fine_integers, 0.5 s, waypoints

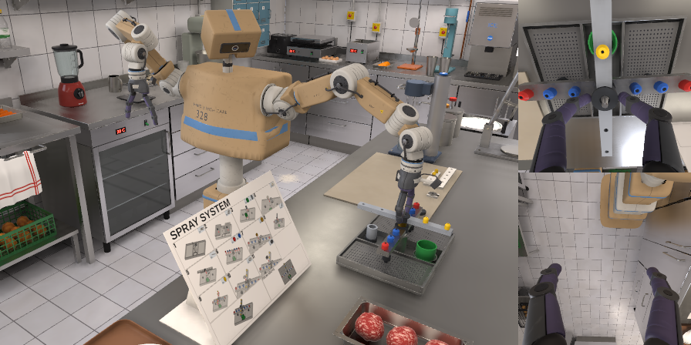R 288 -192 289, 0 0 -100, 0 100 0, 126, tips 0 -74 146, 0 74 147. L 162 765 132, 0 -1 -100, 100 -2 0, 40, tips 0 29 146, 0 -28 147. Base. Camera 1372 1067 774, -76 -51 -40, -56 83 1
28775,-19212,28936,-18,-31397,5,12610,0,-7438,14612,0,7363,14674,16224,76536,13249,22352,21958,-70,4004,0,2870,14622,0,-2794,14681,0,0,0

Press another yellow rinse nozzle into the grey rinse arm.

28769,-19204,28939,-17,-31388,10,12610,0,-7436,14613,0,7360,14675,16218,76591,13336,22343,21966,-73,5231,0,3532,14623,0,-3440,14682,14,0,2
